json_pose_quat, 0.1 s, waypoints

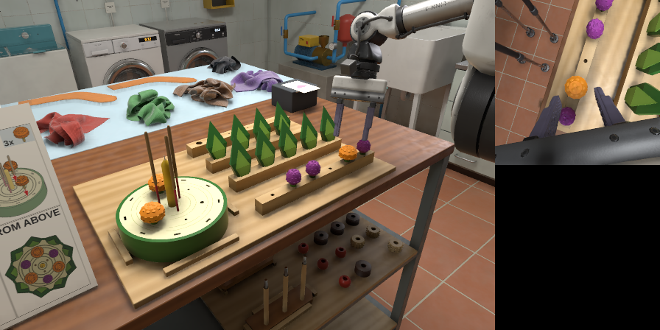R 600 -232 941, -18 33 -93, 87 50 1, 51. Base. Camera 153 367 1273, 71 -50 -50, -59 -81 -3
{"arm": {"position": [0.600, -0.232, 0.941], "rotation": [0.165, -0.491, -0.849, -0.100], "gripper": 0.051}, "base": [0.000, 0.000, 0.000]}

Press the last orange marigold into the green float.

{"arm": {"position": [0.600, -0.231, 0.939], "rotation": [0.165, -0.490, -0.850, -0.099]}, "base": [-0.001, 0.000, -0.001]}
